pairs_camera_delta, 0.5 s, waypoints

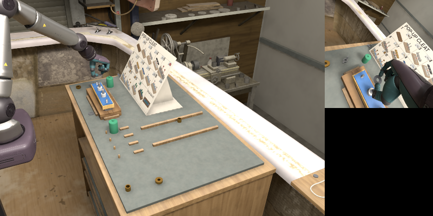R -306 -157 1517, 0 86 51, 61 -41 68, 11, tips 18 28 107, 18 64 108, 7 45 64, -10 42 57, -22 41 52. Base. Camera 792, 0 -85 -52

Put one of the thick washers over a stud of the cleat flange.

position x=-19 y=+8 z=+36 rotation rx=+0.1 ry=-1.1 rz=-0.7 grip=-11 thumb thumb_x=+0 thumb_y=+3 thumb_z=-2 index index_x=+0 index_y=-5 index_z=-2 middle middle_x=+0 middle_y=-1 middle_z=+1 ring ring_x=+0 ring_y=+0 ring_z=+1 little little_x=+0 little_y=+0 little_z=+0 | base forward=-1 left=+0 turn_left=+0.0
